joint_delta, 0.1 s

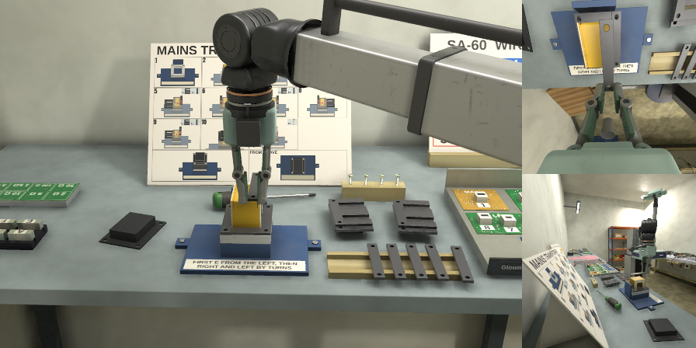R joints 39 95 144 144 0 -95 51, 628 -470 133, -1 0 -100, -100 0 1, 15. Torso joints 608. Base. Camera 566 285 505, 6 -91 -41, -100 -6 -2

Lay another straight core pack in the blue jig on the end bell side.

R487492519519501510512485 B500500500
